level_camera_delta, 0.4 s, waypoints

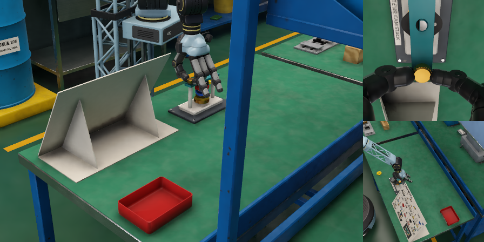R 45 664 1524, 1 100 -3, 70 -3 -72, 19, tips 0 -24 157, 30 106 171, 0 18 159, -30 103 173. Base. Camera 1640, 1 47 88, 100 -2 0

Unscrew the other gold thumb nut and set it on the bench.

R502500500500411500485t500509496i500495502m500488494r500505496 B500500500
